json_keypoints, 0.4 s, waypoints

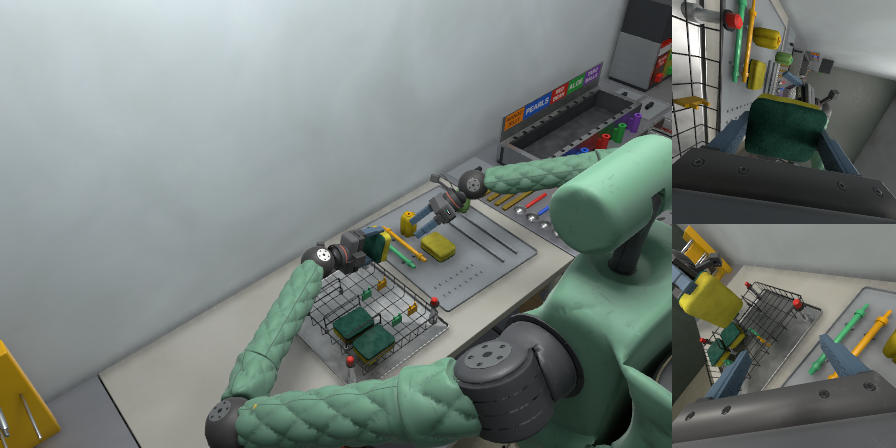R 743 -215 973, 32 77 -55, 76 -55 -33, 96. L 730 -45 1017, 1 -96 -29, 0 -29 96, 86. Base. Camera -216 740 2171, 62 -43 -66, -61 -79 -6
{"right": {"points": [704.2, -307.8, 1038.9, 698.4, -183.1, 992.2, 786.8, -247.2, 953.8]}, "left": {"points": [729.0, 69.9, 1051.4, 730.6, -60.2, 1067.8, 730.2, -30.0, 966.5]}, "base": [0.0, 0.0, 0.000]}

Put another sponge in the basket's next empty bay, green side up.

{"right": {"points": [712.8, -317.5, 1038.3, 722.6, -213.4, 955.8, 774.5, -310.7, 920.4]}, "left": {"points": [735.0, 98.0, 1072.9, 735.5, -21.7, 1019.7, 734.5, 55.8, 948.9]}}
